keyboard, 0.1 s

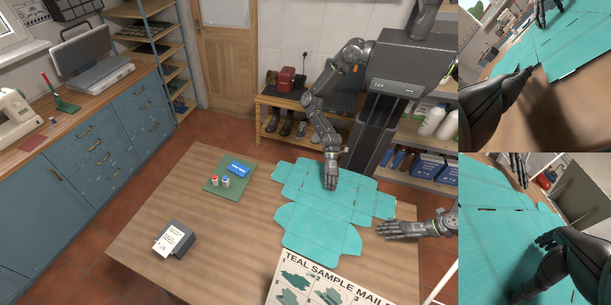R 405 965 700, -7 99 -15, -7 -15 -99, 81, tips 12 -11 103, 18 89 104, 3 90 105, -11 90 102, -24 88 86. L 603 981 433, -9 100 3, 95 10 -29, 25, tips 47 -87 63, 23 -120 83, 3 -129 86, -15 -121 82, -33 -101 74. Base. Camera 1832, -6 71 70, 100 9 0

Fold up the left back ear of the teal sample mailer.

R> d1 k1 L> a4 w3
